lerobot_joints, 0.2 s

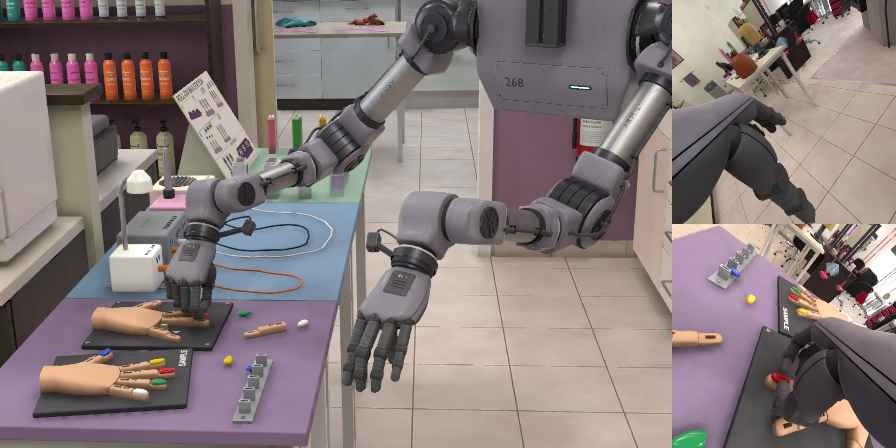R joints -1 43 89 57 -53 -23, 470 -494 27, 1 1 -100, 95 30 1, 2, tips 15 33 109, 22 56 110, 5 44 73, -11 41 64, -27 38 57. L joints 33 -17 73 159 63 -168, 675 18 139, 14 -4 -99, -99 -11 -14, 96, tips 15 12 123, 26 -105 124, 5 -106 125, -16 -106 122, -40 -102 103. Torso joints 498. Base. Camera 1730 704 739, -78 -55 -30, -57 82 -2
{"right_j1.pos": -1.0, "right_j2.pos": 42.7, "right_j3.pos": 89.0, "right_j4.pos": 56.6, "right_j5.pos": -52.8, "right_j6.pos": -23.1, "right_grip.pos": 2, "right_thumb_x.pos": 15.3, "right_thumb_y.pos": 33.4, "right_thumb_z.pos": 108.6, "right_index_x.pos": 21.7, "right_index_y.pos": 56.3, "right_index_z.pos": 109.6, "right_middle_x.pos": 5.0, "right_middle_y.pos": 43.7, "right_middle_z.pos": 72.5, "right_ring_x.pos": -11.4, "right_ring_y.pos": 40.8, "right_ring_z.pos": 64.3, "right_little_x.pos": -27.2, "right_little_y.pos": 38.0, "right_little_z.pos": 57.4, "left_j1.pos": 33.0, "left_j2.pos": -16.7, "left_j3.pos": 73.5, "left_j4.pos": 159.4, "left_j5.pos": 62.6, "left_j6.pos": -167.6, "left_grip.pos": 100, "left_thumb_x.pos": 15.0, "left_thumb_y.pos": 12.0, "left_thumb_z.pos": 123.1, "left_index_x.pos": 25.9, "left_index_y.pos": -105.5, "left_index_z.pos": 124.4, "left_middle_x.pos": 5.0, "left_middle_y.pos": -106.2, "left_middle_z.pos": 125.3, "left_ring_x.pos": -16.1, "left_ring_y.pos": -106.3, "left_ring_z.pos": 121.7, "left_little_x.pos": -39.7, "left_little_y.pos": -102.0, "left_little_z.pos": 103.2, "t1.pos": 498.2, "forward.pos": 0.0, "left.pos": 0.0, "turn_left.pos": 0.0}

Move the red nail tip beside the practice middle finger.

{"right_j1.pos": -0.8, "right_j2.pos": 42.5, "right_j3.pos": 88.6, "right_j4.pos": 56.8, "right_j5.pos": -52.7, "right_j6.pos": -23.6, "right_grip.pos": 0, "right_thumb_x.pos": 15.4, "right_thumb_y.pos": 34.4, "right_thumb_z.pos": 108.3, "right_index_x.pos": 21.7, "right_index_y.pos": 55.3, "right_index_z.pos": 109.0, "right_middle_x.pos": 5.0, "right_middle_y.pos": 43.7, "right_middle_z.pos": 72.7, "right_ring_x.pos": -11.4, "right_ring_y.pos": 40.8, "right_ring_z.pos": 64.4, "right_little_x.pos": -27.4, "right_little_y.pos": 37.8, "right_little_z.pos": 56.9, "left_j1.pos": 33.0, "left_j2.pos": -16.6, "left_j3.pos": 73.5, "left_j4.pos": 159.4, "left_j5.pos": 62.6, "left_j6.pos": -167.6, "left_grip.pos": 100, "left_thumb_x.pos": 15.0, "left_thumb_y.pos": 11.9, "left_thumb_z.pos": 123.1, "left_index_x.pos": 25.9, "left_index_y.pos": -105.4, "left_index_z.pos": 124.4, "left_middle_x.pos": 5.0, "left_middle_y.pos": -106.2, "left_middle_z.pos": 125.3, "left_ring_x.pos": -16.1, "left_ring_y.pos": -106.3, "left_ring_z.pos": 121.7, "left_little_x.pos": -39.7, "left_little_y.pos": -102.0, "left_little_z.pos": 103.2, "t1.pos": 498.2, "forward.pos": 0.1, "left.pos": 0.0, "turn_left.pos": 0.0}
